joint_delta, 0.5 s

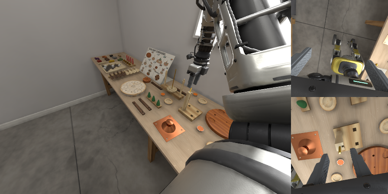R joints 136 20 130 87 28 53 -66, 353 -557 1064, 0 0 -100, -2 -100 0, 44. L joints 156 32 -105 85 145 -115 59, 306 152 1407, 0 0 -100, 0 -100 0, 110. Torso joints 489. Base. Head -35 40. Camera 110 -49 1372, 63 -44 -64, -57 -82 0

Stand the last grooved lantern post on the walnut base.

R444541546505521426478500 B500500500
